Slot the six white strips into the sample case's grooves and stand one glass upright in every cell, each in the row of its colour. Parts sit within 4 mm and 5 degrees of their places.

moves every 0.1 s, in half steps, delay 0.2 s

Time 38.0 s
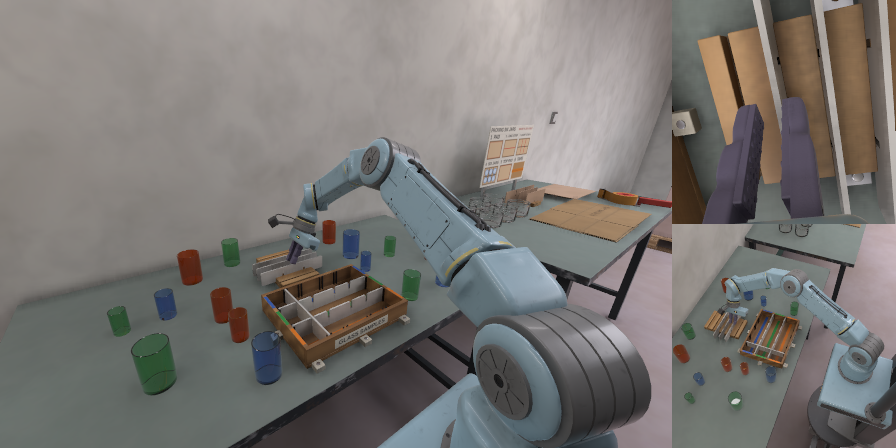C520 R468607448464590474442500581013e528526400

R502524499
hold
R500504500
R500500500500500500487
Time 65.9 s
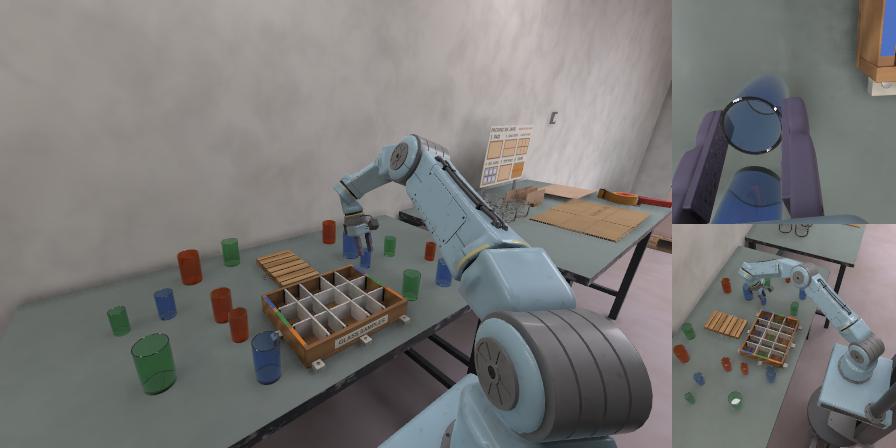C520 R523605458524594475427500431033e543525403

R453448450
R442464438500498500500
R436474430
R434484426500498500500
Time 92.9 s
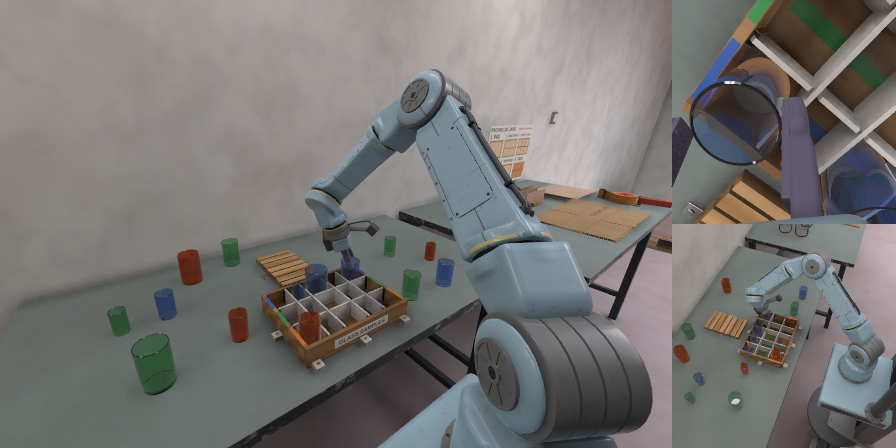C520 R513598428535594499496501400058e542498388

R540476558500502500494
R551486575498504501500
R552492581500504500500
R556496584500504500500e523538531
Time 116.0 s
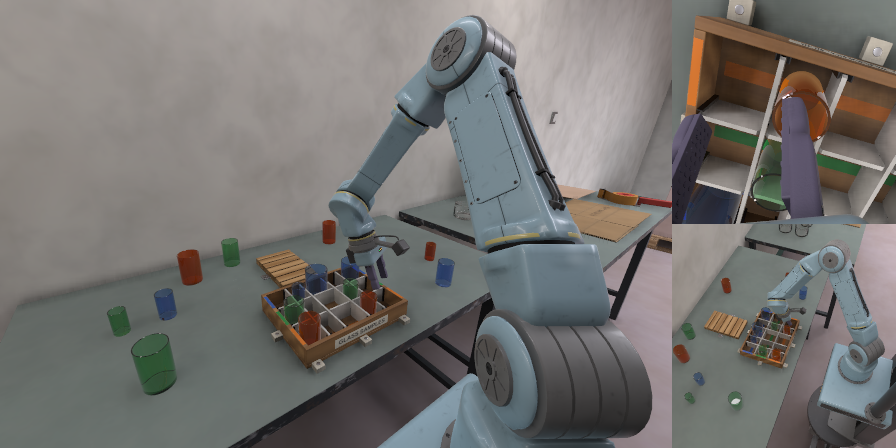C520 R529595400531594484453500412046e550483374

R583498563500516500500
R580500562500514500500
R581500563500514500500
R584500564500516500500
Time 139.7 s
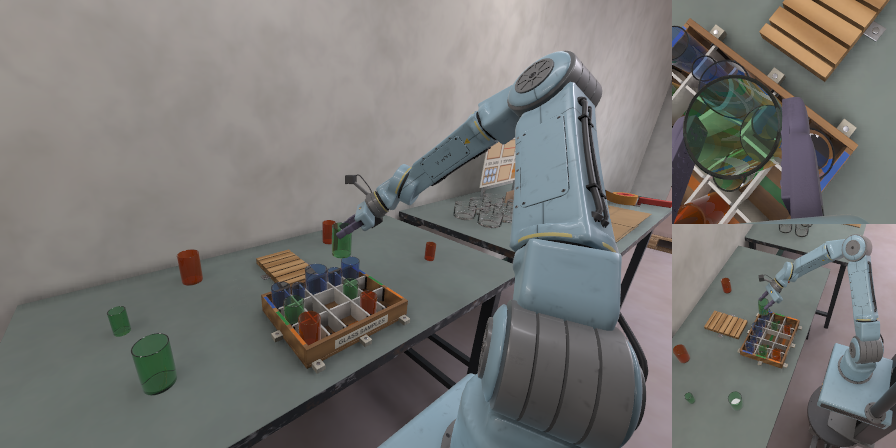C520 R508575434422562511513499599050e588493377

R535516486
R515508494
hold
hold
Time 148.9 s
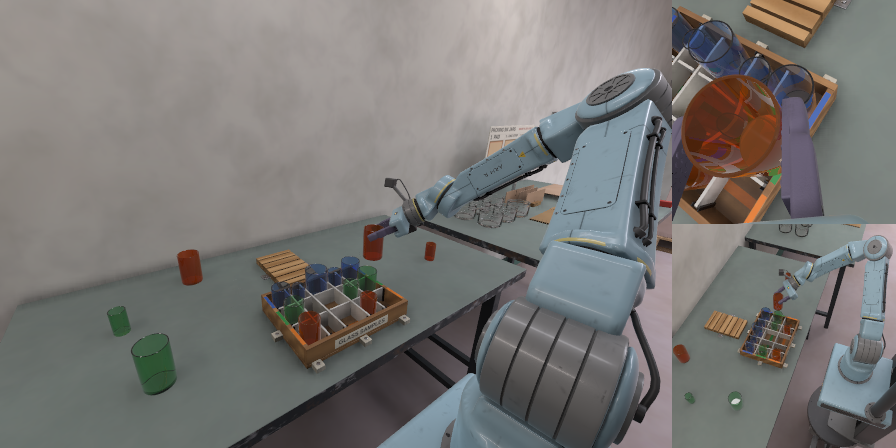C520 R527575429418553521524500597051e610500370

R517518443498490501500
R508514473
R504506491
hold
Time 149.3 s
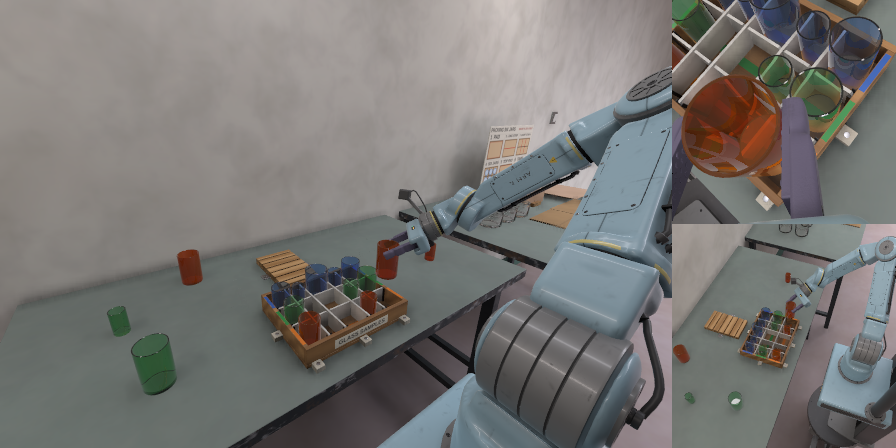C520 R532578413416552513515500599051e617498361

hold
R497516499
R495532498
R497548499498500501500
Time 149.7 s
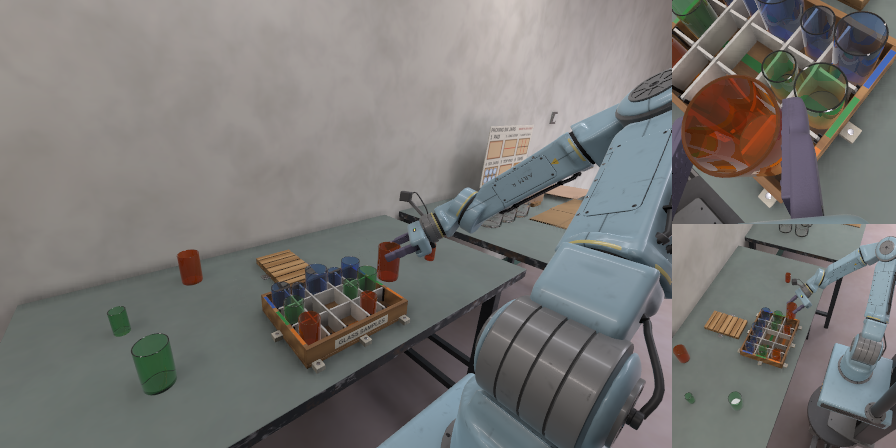C520 R532579413416552513515500599051e618499360

R501556502
R501552502
R500544500
R500544500
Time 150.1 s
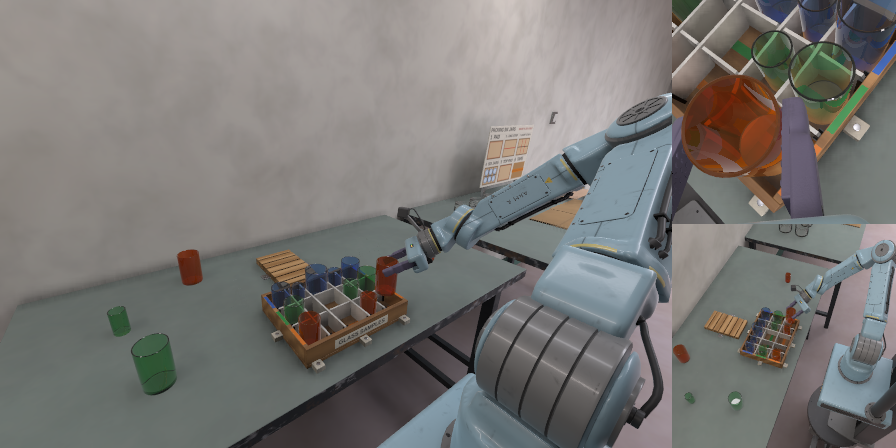C520 R531590413416552512515501599051e621507366

R501548502
R501542502
R500530500
R500516500
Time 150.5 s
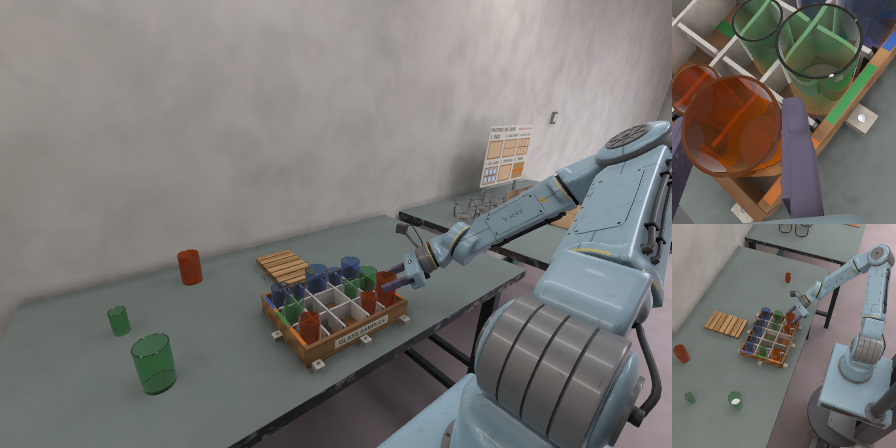C520 R531600413416552512515501599051e624517370

hold
R502500499
hold
R500500500500500500510
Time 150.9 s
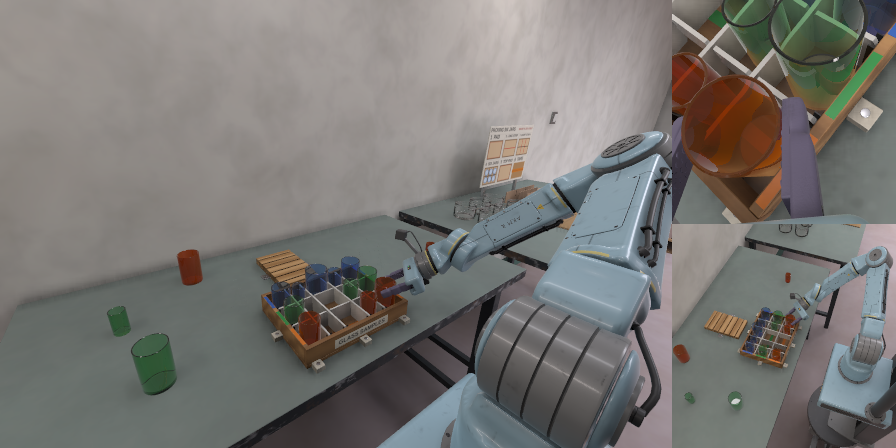C520 R531603413416552512515501599051e625521372

R500500500500500500507
hold
hold
R500498500
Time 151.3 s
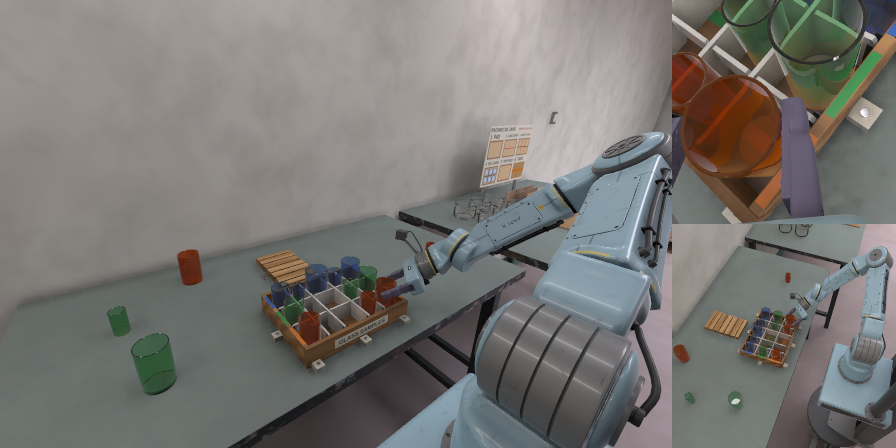C520 R531603413416552512515501599058e625521372

R500482500
R502464504
R506456511500500496500
R515460524499502494500e472444485
R532472548499504489500e460446494
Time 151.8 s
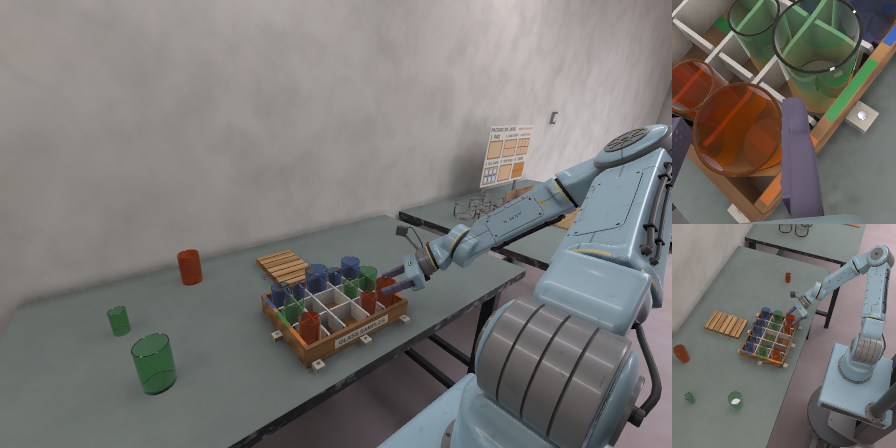C520 R532600413416552512515501599058e624517370

R551482575498504483488e446446506
R557490587496504480500
R560498588495506478500
R561500590497506477500
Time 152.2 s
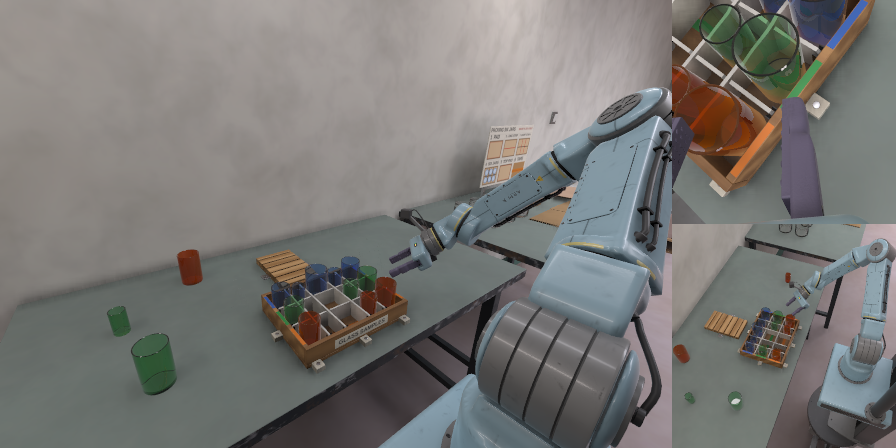C520 R539592424421560514517501598058e615505369

R562502592496506475500
R565506592493508474500
R565506592495508473500e455520544
R565506592496508475500e463530546
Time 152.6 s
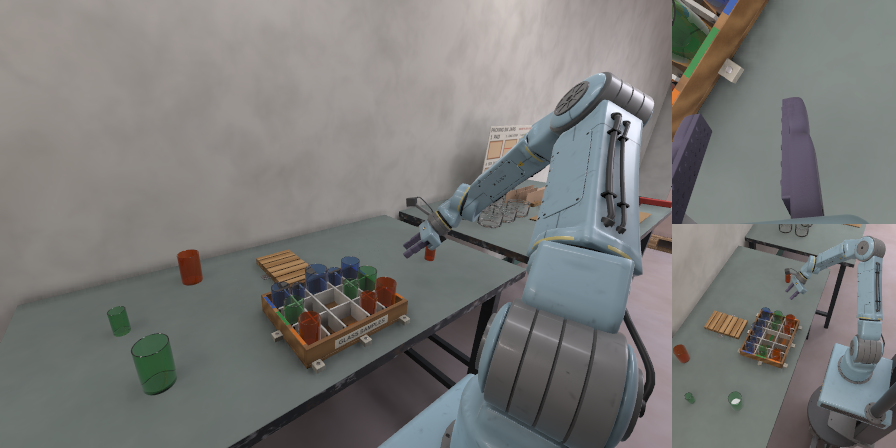C520 R553592443433573514521501598046e602500376

R566508590494508476500e463540549
R563510589494508476500e465554553
R561512585495506478500
R555518575495506482500
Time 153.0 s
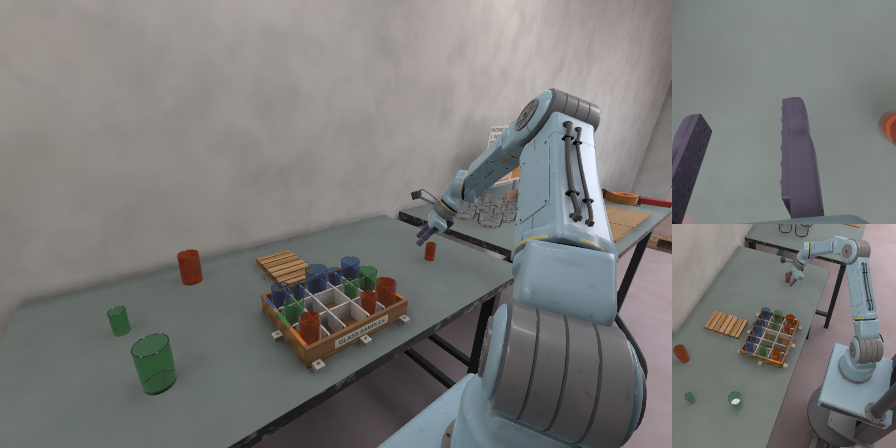C520 R567592463449585514527501596046e593506386

R548524565496506484500
R542526557497504486500
R531532542496504488500
R519540528498504492500
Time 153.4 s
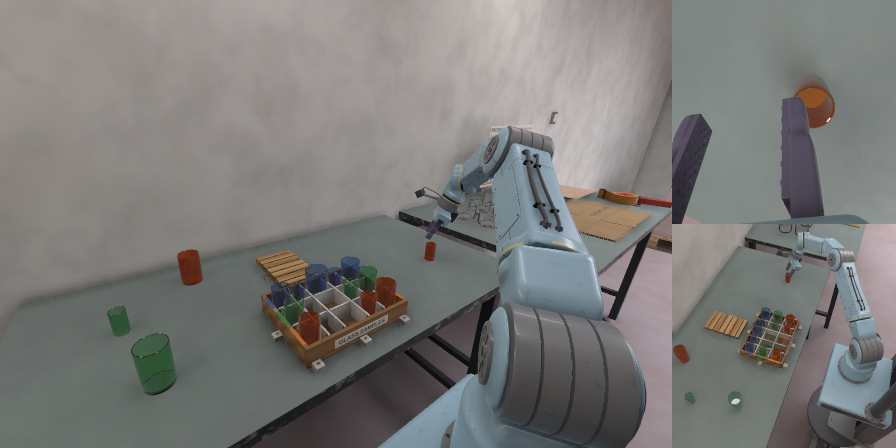C520 R579595480462592512531500595046e587522397

R509526513500502496500
hold
hold
hold
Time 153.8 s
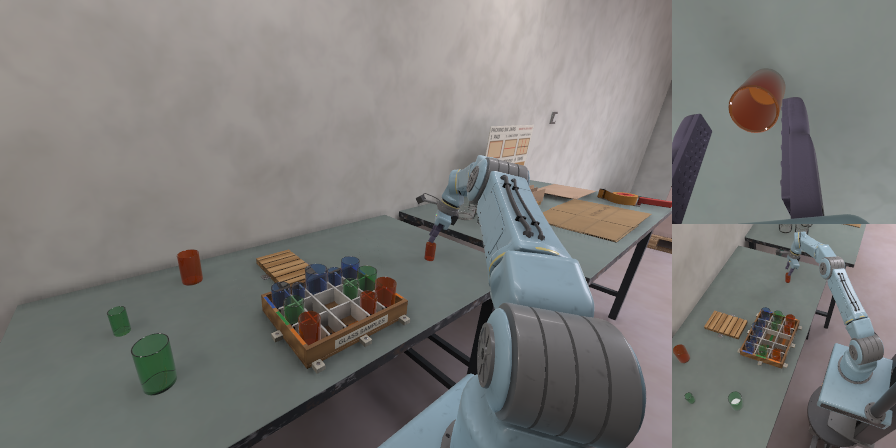C520 R584601487468594511532500595046e585535403

R499516498
R499532494
R499536494
R497530495
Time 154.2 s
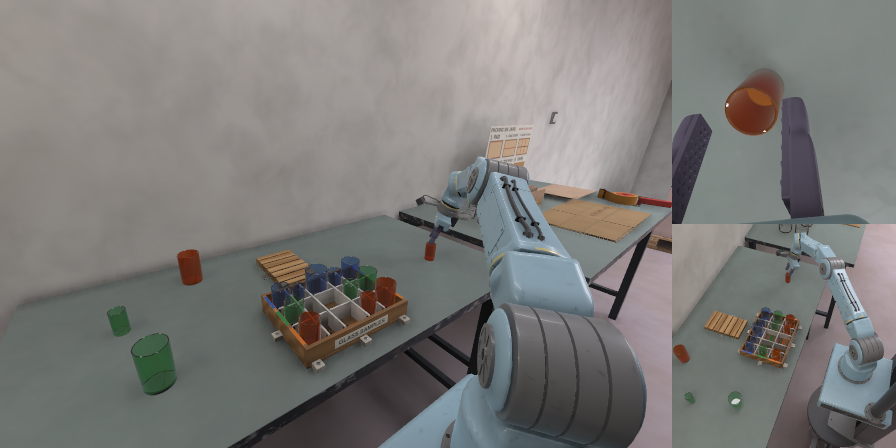C520 R584602486469594511532500595046e585536403

R498518496
hold
hold
R500500500500500500460
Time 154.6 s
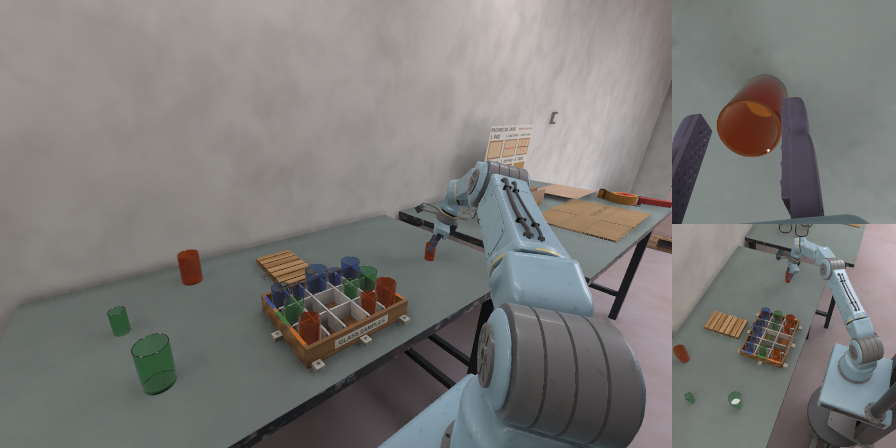C520 R584609485469594511532500595046e585537403

R500500500500500500460
R500500500500500500460
R500500500500500500467
hold
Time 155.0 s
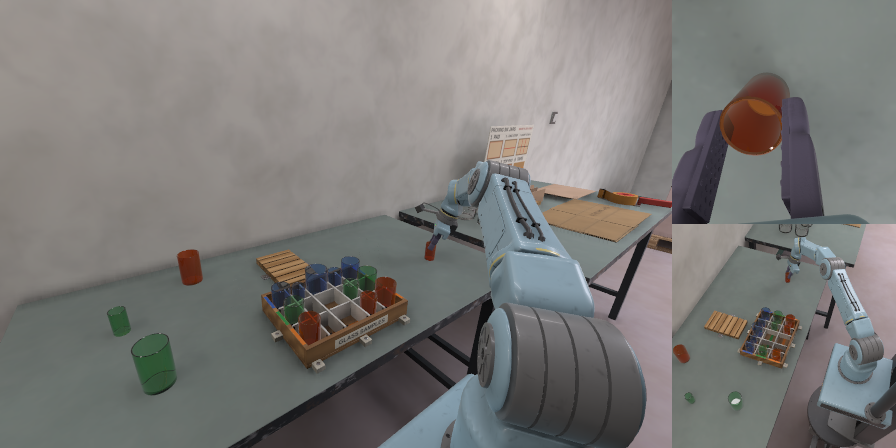C520 R584609485468594511532500595033e586537403

hold
R500498500
R500482500500498500500
R497462499
R494438492500496500500
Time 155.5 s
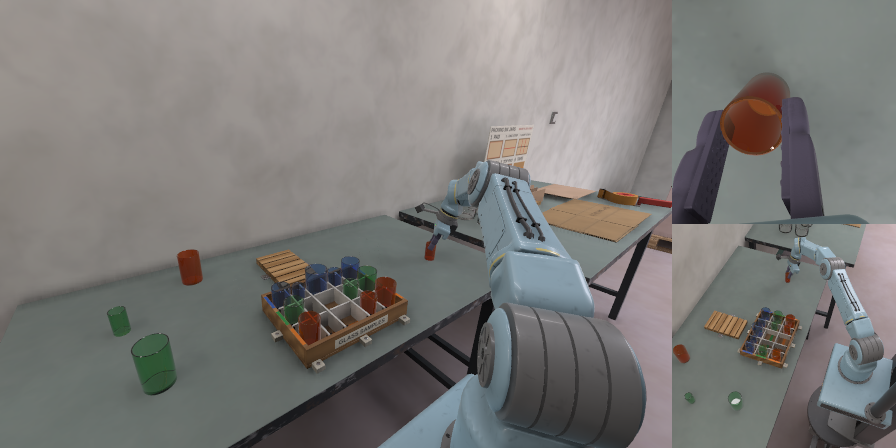C520 R584609485468594511532500595032e586536403

R487422484500492500500
R475422470500490500500
R461428457500488500500
R449440441500488500500e491402457
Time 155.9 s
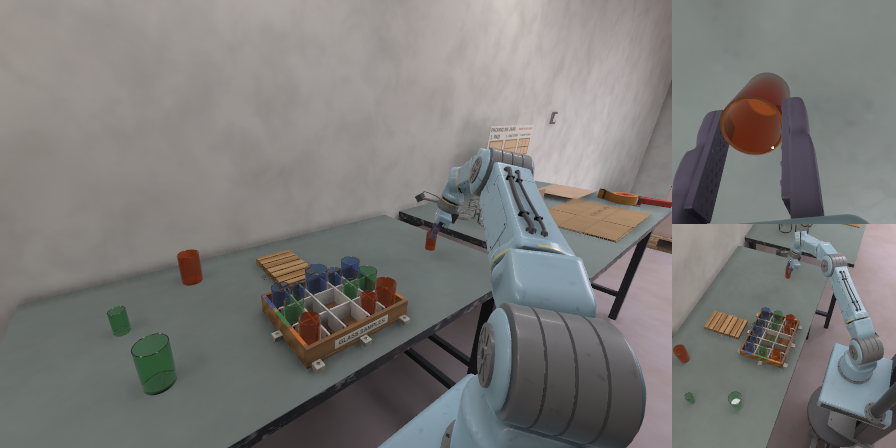C520 R582596484468594510529500596032e584528400

R441456432498488501500e490408451
R432470423497486499500e483414450
R428484420499486498500
R427494418500486500500
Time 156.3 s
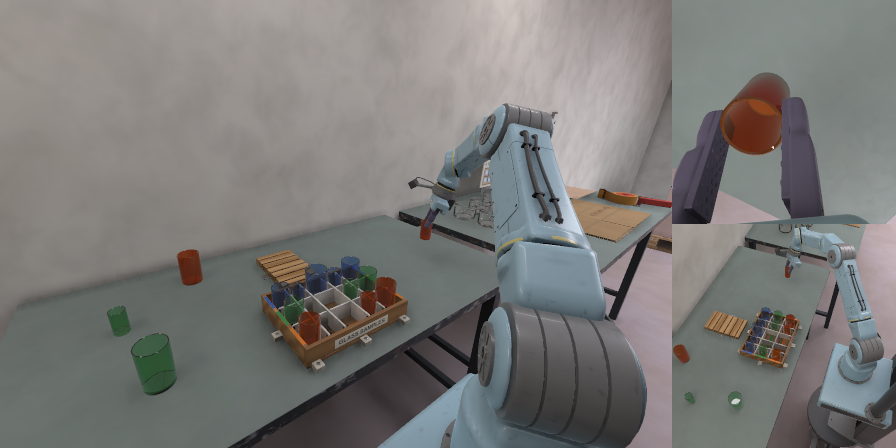C520 R572583472467594508521500598032e582507391

R427498418498486501500
R429498418498486501500
R429500418500486500500
R429500418500484500500e478460462
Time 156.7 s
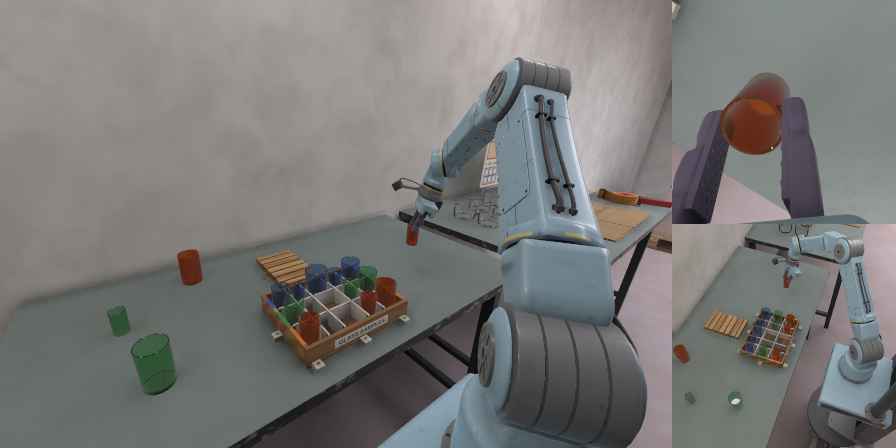C520 R559581456467594505512499599032e577492381

R427500418498484501500e479466464
R431500421497486499500e475468466
R430500419499486498500
R432500418500486500500
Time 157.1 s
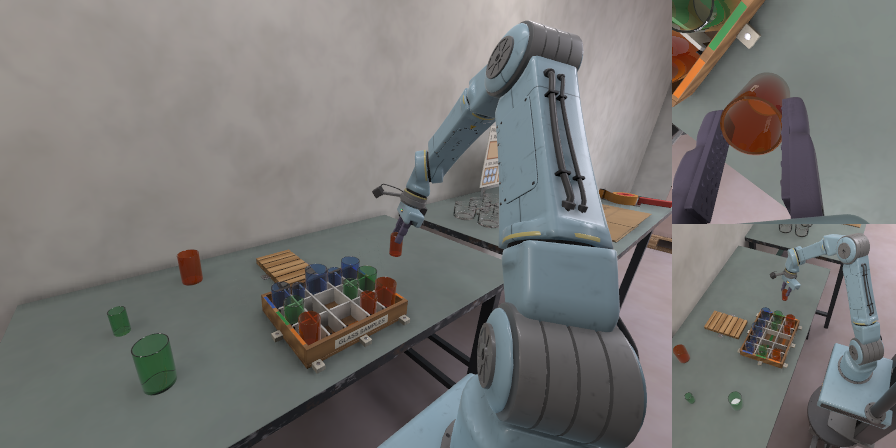C520 R541581436466594500500500600032e571483372

R428500416498486501500
R429500418498486501500
R430500419500486500500
R432500418500488500500
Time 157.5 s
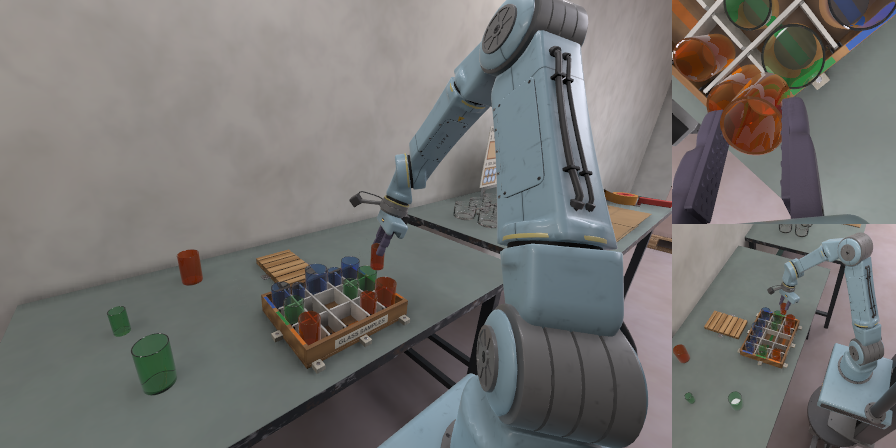C520 R525581418467594496489500599032e564476365

R429502418500488500500e472484476
R431506421500488500500
R435508424498488501500
R448512439498492501500
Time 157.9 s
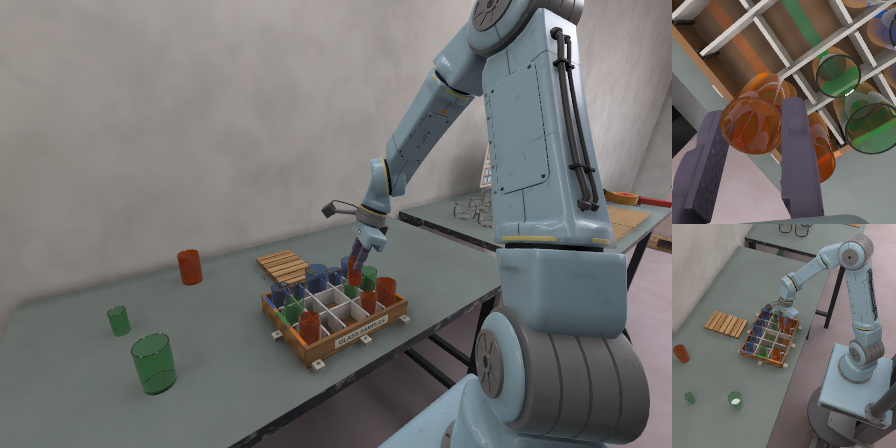C520 R512581402467594494481500598032e557472358

R468516460500494500500
R485510481
hold
R501500502
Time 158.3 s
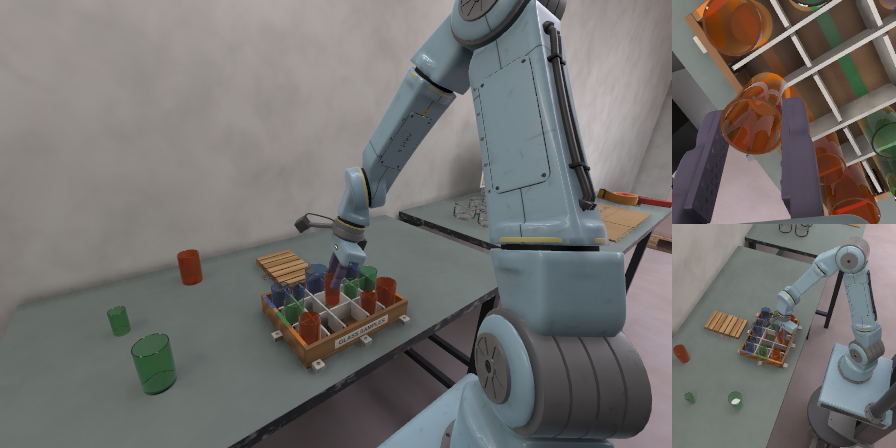C520 R498584387468594491473500596032e551471357

hold
hold
R500500500
R498508501
R497522499
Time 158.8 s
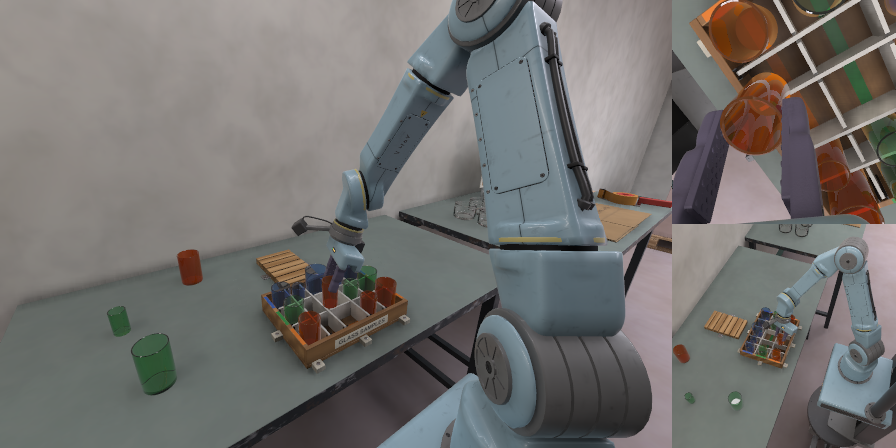C520 R498584386468594491473500596032e551471357

R498536501
R498548501
R500550500
R500540500
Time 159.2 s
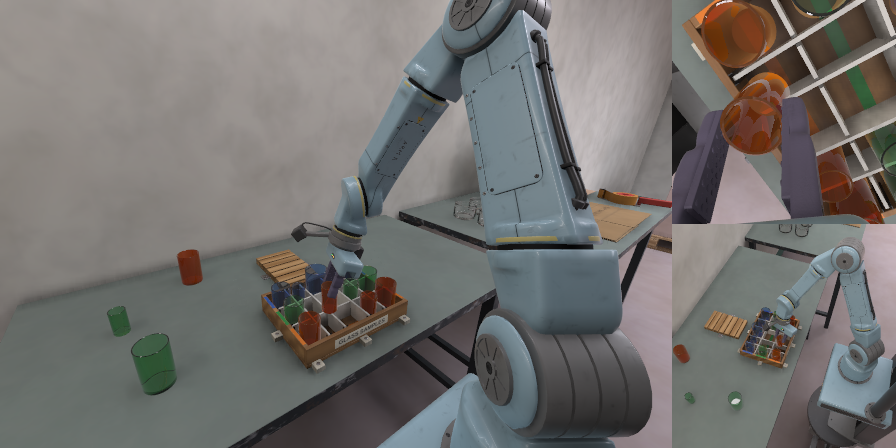C520 R498589386468594491473500596032e550474361

R500536500
R500544500
R500544500
R500534500
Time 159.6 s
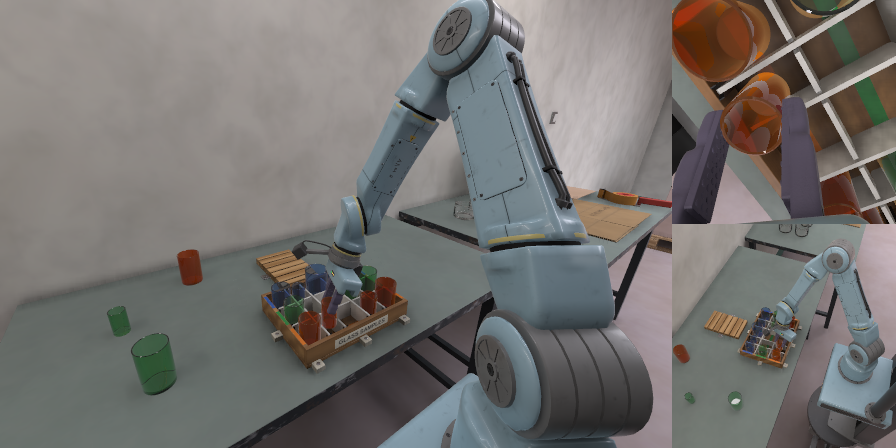C520 R497599386468594491473500596032e548479369

R500518500
R500508500
hold
hold
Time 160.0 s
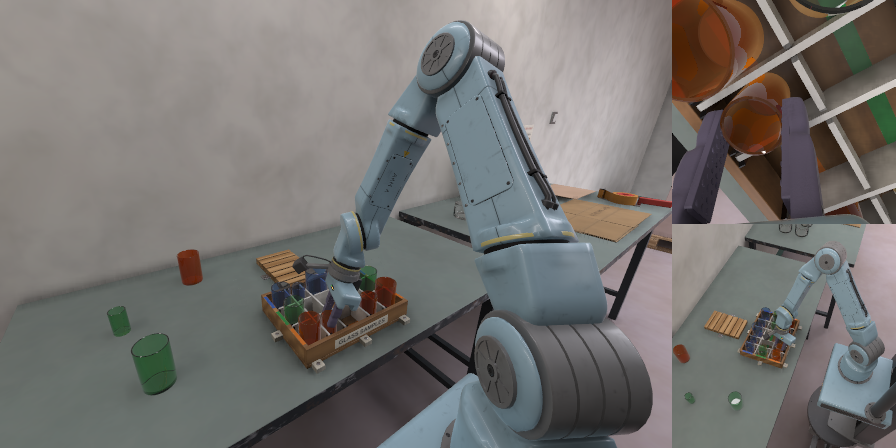C520 R497606386468594491473500596032e547484375

R500502500500500500510
R500502500500500500508
hold
hold
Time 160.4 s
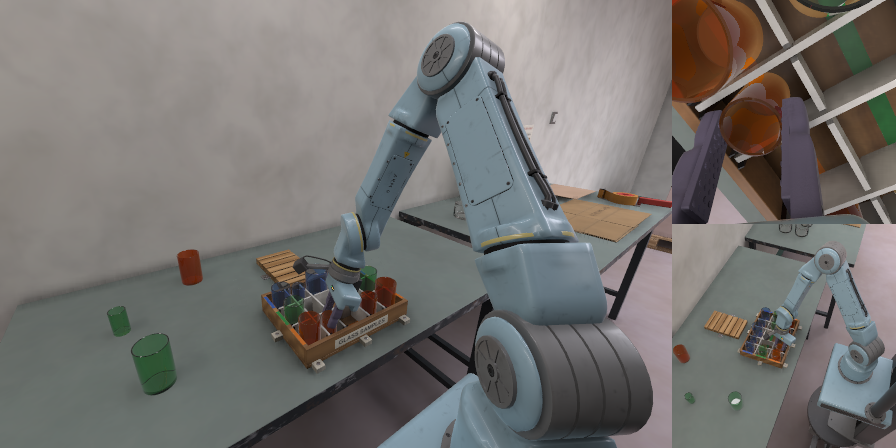C520 R498606387468594491473500596038e547485376

R500490500
R499472503
R495456503
R485444501
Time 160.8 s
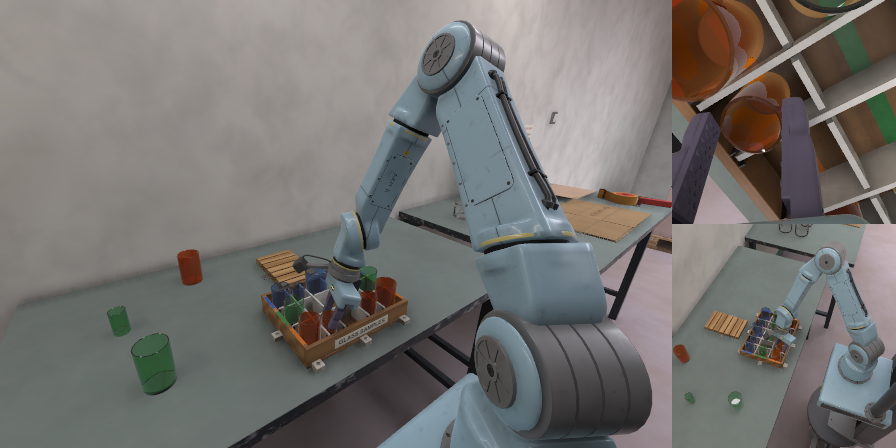C520 R497605387468594491473500596040e547484375

R462450502e488476464
R436472502
R414494505500502500506
R402500502
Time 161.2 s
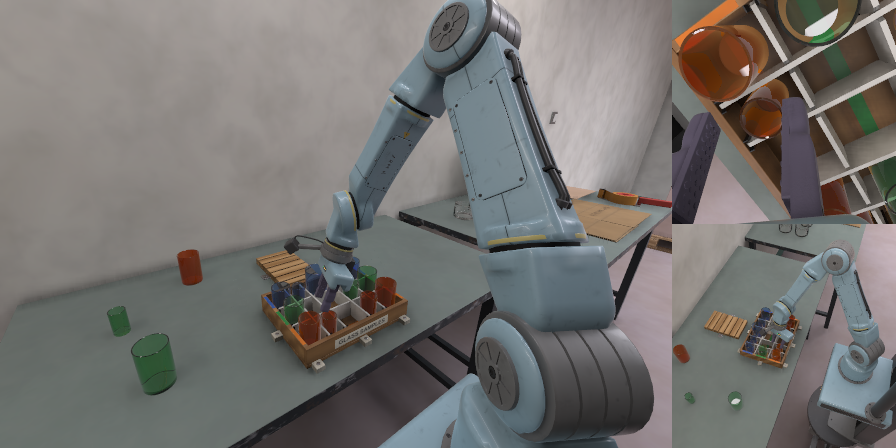C520 R492595387468594491473500596040e546478367

R395500503500504500500
R395500503500504500500
R398500504500504500500
R398500504500504500500
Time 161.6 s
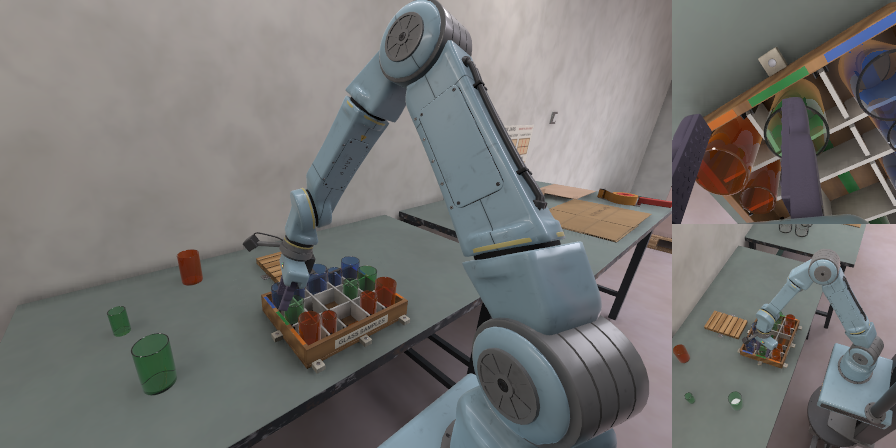C520 R470594388468594492475500597046e531481366

R395502503498504501500
R395500503500506500500
R398500504500506500500
R398500504501504502500
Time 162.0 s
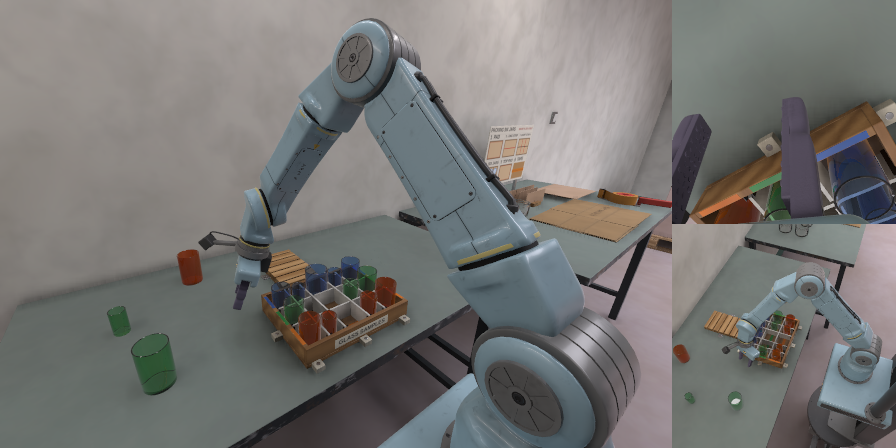C520 R450595389468594492477501597046e514487364

R397502507501504502500e437544492
R396500505500504500500e435550493
R396500505500506500500e435554489
R396500505
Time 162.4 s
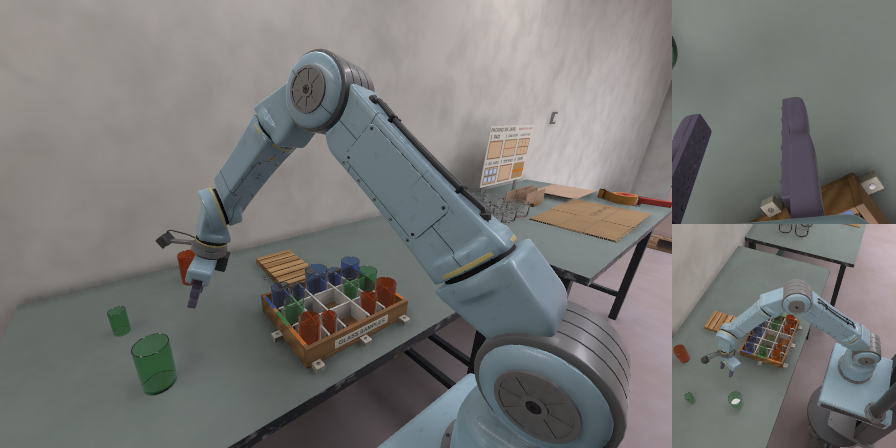C520 R424595390467594493481500598046e499495362

R399500506501504502500
R408500506500504500500
R414502505500504500500
R428508504
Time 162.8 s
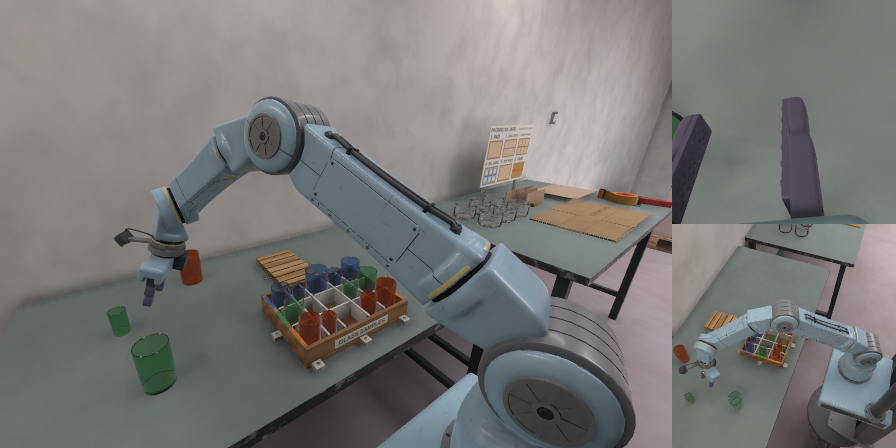C520 R401595391467594495484500599046e484509359

R438510506501502502500
R446512508
R457522505
R474532502
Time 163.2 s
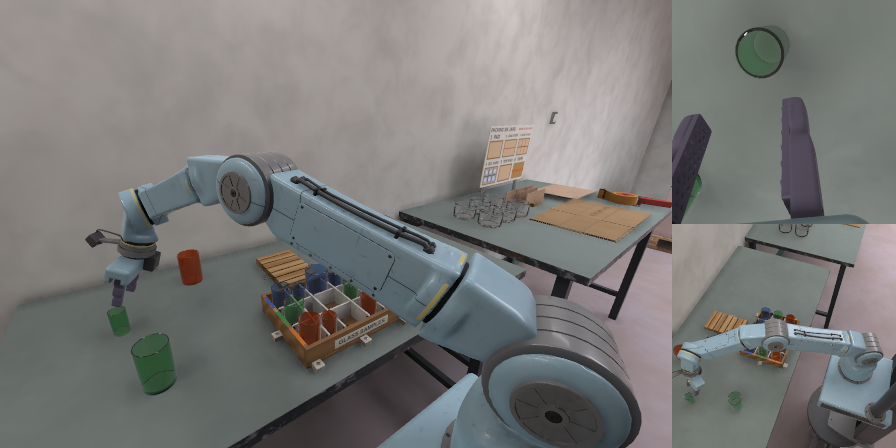C520 R387596392467594495486500599046e473526357

R487522500
hold
hold
hold
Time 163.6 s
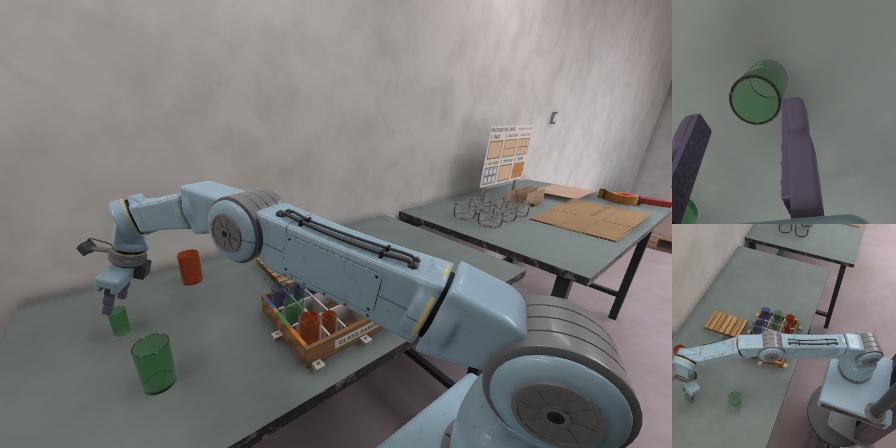C520 R380601392467594495486500599046e469541357

R496514502
R494530501500502500500
R494536497
R497530495
